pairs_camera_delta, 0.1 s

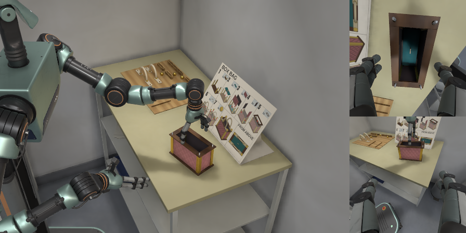R -164 206 1404, 49 -5 87, 82 37 -44, 126, tips 0 -75 146, 12 74 147, -12 74 147. L 83 76 1680, 0 77 64, -74 43 -52, 114, tips 0 66 145, 12 -65 147, -12 -65 147. Base. Camera 1251, 1 -78 -62

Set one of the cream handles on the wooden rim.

R: position x=+0 y=+0 z=+0 | L: position x=+0 y=-5 z=-4 rotation rx=+0.0 ry=-0.1 rz=+0.1 grip=+1 thumb thumb_x=+0 thumb_y=+0 thumb_z=+0 index index_x=+0 index_y=+0 index_z=+0 middle middle_x=+0 middle_y=+0 middle_z=+0 | base forward=+0 left=+0 turn_left=+0.0
